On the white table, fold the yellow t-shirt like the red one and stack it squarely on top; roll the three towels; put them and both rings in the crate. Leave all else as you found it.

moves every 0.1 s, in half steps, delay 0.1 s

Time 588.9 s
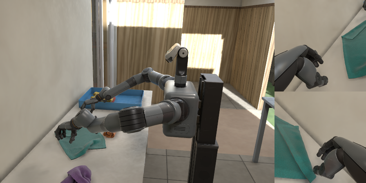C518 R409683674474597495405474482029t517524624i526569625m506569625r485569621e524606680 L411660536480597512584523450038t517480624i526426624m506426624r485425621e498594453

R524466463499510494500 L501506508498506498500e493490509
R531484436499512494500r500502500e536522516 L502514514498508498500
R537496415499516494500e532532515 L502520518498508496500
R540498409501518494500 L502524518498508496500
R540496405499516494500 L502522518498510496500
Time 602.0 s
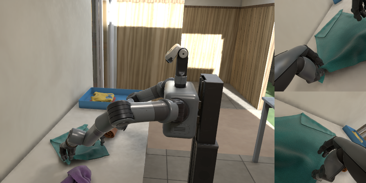C518 R447690579496600504436495576050t517513623i527580625m506580624r484580621e499642643 L413690536495600505567507426002t517458621i525441624m506439624r487445621e486594466

R505506473 L500488502500506500500
R506508467 L498486502500508500500
R508508467 L498484498500508500500
R509508469 L494480497500506500500e490442555
R509508469 L496482496498506500500e496466535
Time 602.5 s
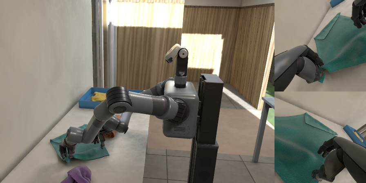C518 R448691572496600504436495576050t517513623i527580625m506580624r484580621e498644638 L412687536495600506562508422002t517458621i525441624m506439624r487445621e484583475

R506506467 L500486498500508500500e500482516
R506506467 L500484498500508500500e502492504
R508508467 L500486498500508498500i498519492e504498496
R509508471 L500488500500508498500e503500494
R504504481 L500492500e502500496
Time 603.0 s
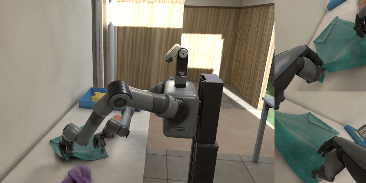C518 R450693564496600504436495576050t517513623i527580625m506580624r484580621e497645630 L412683535496600505557507418002t517458621i525441624m506439624r487445621e484578479

Le502500498
hold
hold
hold
hold
R497506492500498498500e495494494
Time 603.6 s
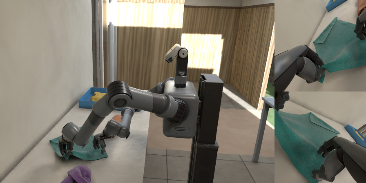C518 R450694562496600504436495576050t517513623i527580625m506580624r484580621e496646628 L412682536496600506556507417002t517458621i525441624m506439624r487445621e484578479

R494514483500496498500
R494516479500496500500
R494514481500496500500 L500500498
R497514488
R500514496
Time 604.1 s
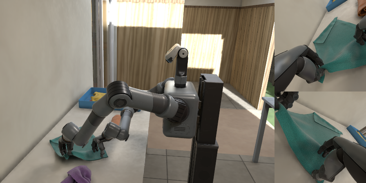C518 R449697558497600504434495575050t517513623i527580625m506580624r484580621e495645624 L412682535496600506556507417002t517458621i525441624m506439624r487445621e484578479

R500514500
R500512500
hold
hold
Rt501503500i500498500r500495500
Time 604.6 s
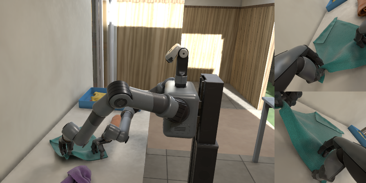C518 R449699557497600503433495574050t516514623i527580625m506580624r484580621e496646623 L412682535496600506556507417002t517458621i525441624m506439624r487445621e484578479

Rt501510500i500495500m500498500
Rt502516498i499492499m500496499r500495500
Rt501516498i499492499m500495499
Rt501517496i499490498m500493499r500496500
R500506502t501508499i499493499r500495500
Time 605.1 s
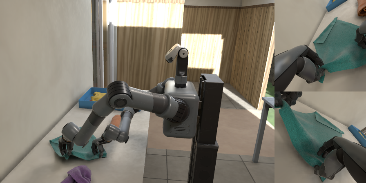C518 R449699558497600504433495574029t517529621i526573624m506576623r485574621e496646623 L412682535496600506556507417002t517458621i525441624m506439624r487445621e484578479

Rt500500501i500496500m500496501r500495500
Rt500495502i500499501r500496500
Rt499495502i500500501
Rt499493502i500502501m500500501r500501500
Rt499491502i500505501m500501501r500505500
Rt500490501m500502500r499506500
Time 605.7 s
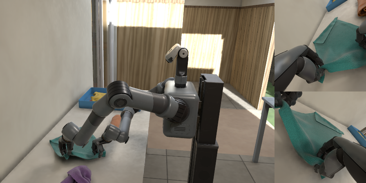C518 R449699558496600504433494574025t517529623i525569624m506572624r485569621e496646623 L412682535496600506556507417002t517458621i525441624m506439624r487445621e484578479

Rt500490501i501506501
Rt500490500m500502500
Rt500491501i500504500m500502501
Rt499491501
Rt500500501i500499500r500495500
Rt500508499i499494499m500499500r501493500
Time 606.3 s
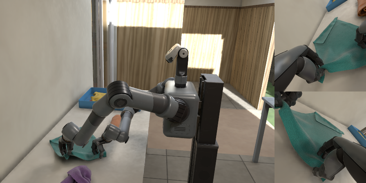C518 R449699558496600504433495574037t517520623i526574625m506574624r485574621e496646624 L412682535496600506556507417002t517458621i525441624m506439624r487445621e484578479

R500508502t501516497i499490498m500496499
Rt501521495i499488498m500494499
Rt502522493i499487497m500493498r500498500
Rt501512496i499491498m500494499r500497500
Ri499494499m500495500r500496500
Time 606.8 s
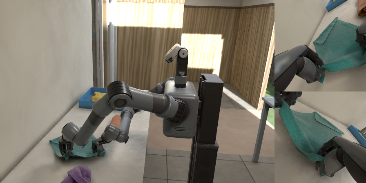C518 R449699558497600504433495574009t518540619i525562623m506569623r486567621e496646624 L412682535496600506556507417002t517458621i525441624m506439624r487445621e484578479

Rt500501501i500496500
Rt500504500i499494499m500497500r500497500
Rt500503500r500497500
Rt500506499i499493499m500496500r500496500
Rt500504499m500497500
Rt501511495i499489496m500495499
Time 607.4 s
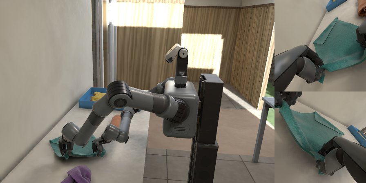C518 R449699558496600504433495574003t518542620i525561623m506563623r486561621e496646624 L412682535496600506556507417002t517458621i525441624m506439624r487445621e484578479

Rt501511495i499489496m500495499r500497500
R500506500t502516493i499486495m500494499
Rt502517492i499485495m500495498
Rt503521490i499483494m500494498
Rt503522489i499482493m500493497r500499500
hold
Rt503523489i498481493m500492498r500498500
hold
Rt503523488m500492497
Rt503525488i498480492m500491497r500498500
Rt503525487
hold
Rt504526487i498479491m500491496r500499500
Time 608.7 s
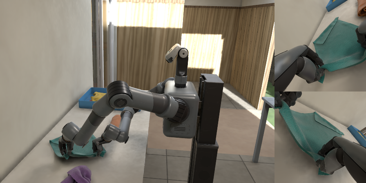C518 R449699558496600504433494574000t518543621i525559625m506559624r487554621e496646624 L412682535496600506556507417002t517458621i525441624m506439624r487445621e484578479

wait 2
R501490508500496500500r500499500 L498496500500498502500
R500472516502494500500m500490496 L498492500502498502500
R498460520502496502500 L500490498502498502500
R500456520502496502500e492478523 L500486500
R500456520502496502500e490474523 L500486500500498502500
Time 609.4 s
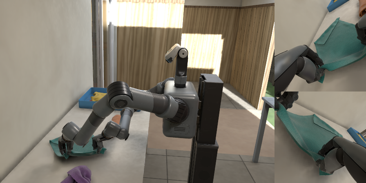C518 R448694561495600505431493572000t518543621i525559625m506558624r487552621e495644627 L411681535495600507557508418002t517458621i525441624m506439624r487445621e485578477

R498456518502496502500e488466523 L500488500500496502500
R500458518502496500500e486458524 L500490498
R500456518502496500500e485450524 L498490498502498500500
R500458518502496502500e485446524 L500490498502498502500
R498456520504494502500e487442524 L500484498502496502500
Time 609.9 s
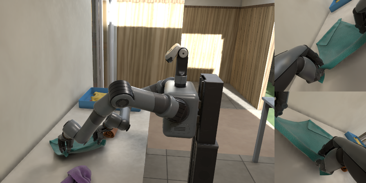C518 R448683566494600506429491569000t518543621i525559625m506558624r487552621e492634634 L411678535494600507559509420002t517458621i525441624m506439624r487445621e486577476

R489450525504486504500e489428531 L500468504502492504500
R479444528505480506500e492410537 L499452508503486508500
R475442533507478507500e498404538 L501444510505484510500
R475440533507476507500e509418541 L501442510505484508500m500511496
R473440533505476508500i498478491e517440546 L501442508505484508500
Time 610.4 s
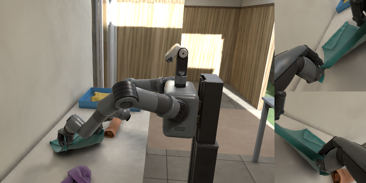C518 R444669573488599510420485558000t518543621i525559625m506558624r487552621e490614642 L411668537488599509565515426002t516458621i525441624m506439624r487445621e491576468

R473442533505476508500t503526486e523456546 L501442510505484508500
R474442535507476507500e525462544 L501444512505484508500t505474487
R476440535507476507500t503527486r500499500 L501442512505484510500
R476442535507476507500m500490496 L501442510505484510500
R476444535507476507500e535484546 L501446508505484508500r500501500
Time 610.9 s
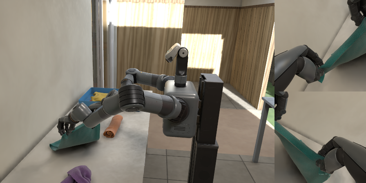C518 R436653582479597512411476538000t518543621i525559625m506558624r487552621e496600654 L411652540479597511574523437001t516457621i525441624m506439625r487445621e497576460

R474442535505478508500i498478490e537482544 L499442510503484508500
R472442535505478508500i498477490 L497442510503484508500
R467442532505482510500 L489440511503484510500
R463444526503486510500 L483444508503486510500
R458442525503488510500r500499500 L477444509503486510500
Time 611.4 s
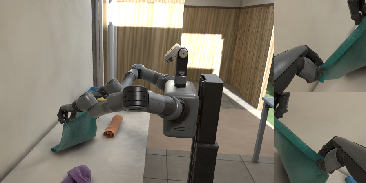C518 R429638590470595511407468517000t518543621i525559625m506557624r487552621e505595664 L410637543470595511581532450001t516457621i525441624m506439625r487446621e501575458

R456442525503488510500 L475444509503486510500
R456442525503488512500t503527486 L477442511501488512500m500512495
R457442527501490512500e515482508 L477442513501488512500
R459444527501490512500 L477444511501486512500
R459444527503490512500m500490495 L477442511501486512500e494480521
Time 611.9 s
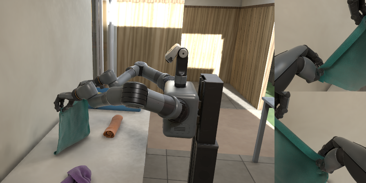C518 R417622595460591510409459505000t518544621i525559625m506557625r487551621e509591667 L404621547460591510582541460001t516457621i525441624m506439625r487446621e499572461

R457442527503488512500 L477444511501488510500
R455442527501488510500 L475444511501488510500i498520492
R457442527501490510500 L477444511503486512500
R457442527501490512500 L477442509503486512500
R464440520501494512500e502484496 L474442503501492512500t505474487
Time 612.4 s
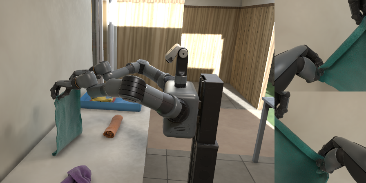C518 R405607601451587506413451494000t519544621i525559626m506557625r487551621e511588668 L398605551450586507582550471001t516457621i525441625m506439625r487446621e497568467

R471438515501500512500 L472438501499496512500
R475436511501502512500 L473438497499498512500e502484514
R475438511501502512500 L473438497501500512500r500501500e502484514
R473436511501502512500 L472438497501500512500i498521491
R473438511501502512500 L472438497499500512500
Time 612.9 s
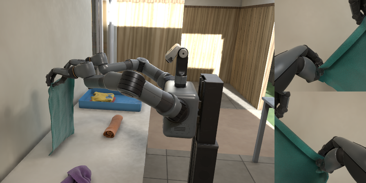C518 R397590603441581506419442490000t519544621i525560626m506557625r487551621e509584666 L392589552441580507577559474000t516456621i525440625m506439625r487446621e496564471

R473438511499502512500 L472438497499500512500
R477442511499502512500 L475442497501498510500
R485462510 L483464496501498508500m500513494
R495486509500502504500 L493488495
hold
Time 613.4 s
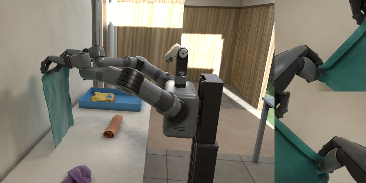C518 R391575604434575506425435489000t519544621i525560626m506558625r487551621e507581662 L386574553434574507571566475000t516456621i525440625m506439625r487447621e495563475

hold
hold
hold
hold
hold
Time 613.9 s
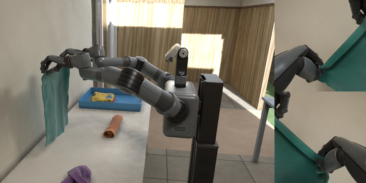C518 R391575604433574506426434489000t519544621i525560626m506558625r487551621e507582662 L386574553433574507571566475000t516456621i525440625m506439625r487447621e495563475

hold
hold
hold
hold
hold
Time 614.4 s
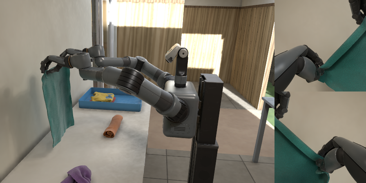C518 R391575604433574506426434489000t519544621i525560626m506558625r487551621e507582662 L386574553433574507571566475000t516456621i525440625m506439625r487447621e495563475

hold
hold
R498516504500502498500 L500516496500500498500
R502530502 L502530498e500502498
R502538500500502496500 L502536500498498498500
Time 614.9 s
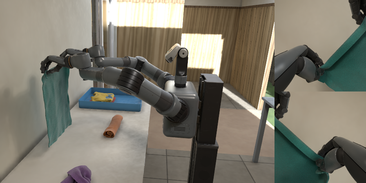C518 R391575604433574507425434489000t519544621i525560626m506558625r487551621e507582662 L386575553434574508571566475000t516456621i525440625m506439625r487447621e495563475

R506540499e503506506 L506538501498500496500
R518544498497502494500 L520544500499500494500
R532548496497502494500 L532548496499500494500
R540550496499502492500 L540548496499500492500
R542550495499500492500 L542548495499500492500
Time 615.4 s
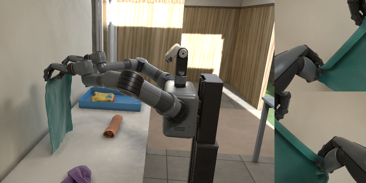C518 R395586603436577507423437490000t519544621i525560626m506558625r487551621e509585665 L390585554436577507573563475000t516456621i525441625m506439625r487447621e495565472

R542548497499500492500 L544548495499500492500
R544548497499500492500 L544548495497500492500
R544544495499500492500 L544546495497500492500e514502480
R544544495499500492500 L546544495499500492500e514502482
R546546495499500492500e522502516 L546544495499500492500e514504482
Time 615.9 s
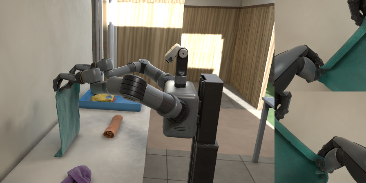C518 R407599602441581506419442491000t519544621i525560626m506557625r487551621e514588671 L402598552441581506577558475000t516456621i525441625m506439625r487447621e498567466

R546546495499500492500e522502516 L546546495499500492500e512508483
R544544495499500492500e520504514 L546544495499500492500e510508483
R544544495499500492500 L546544493499500492500e510508483
R546544497501500492500 L546544495499500492500e510508483
R546544495501500492500 L546544495499500492500e508508485
